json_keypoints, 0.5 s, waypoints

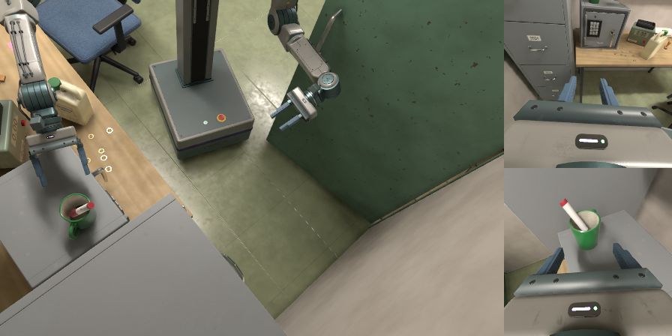R 633 -636 1056, 86 -2 -52, -2 -100 0, 95. L 610 26 951, 18 -91 -38, -98 -19 0, 44. Camera 1104 -472 2057, -30 28 -91, 38 91 16
{"right": {"points": [529.9, -633.7, 1118.1, 634.0, -578.8, 1056.2, 631.2, -693.6, 1056.1]}, "left": {"points": [588.7, 134.5, 996.7, 578.6, 19.5, 951.1, 641.0, 31.6, 951.2]}}

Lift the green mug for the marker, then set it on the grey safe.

{"right": {"points": [510.2, -631.3, 1126.5, 614.1, -575.9, 1064.6, 611.3, -690.6, 1063.7]}, "left": {"points": [589.0, 134.4, 996.5, 578.9, 19.4, 950.9, 641.3, 31.5, 950.9]}}
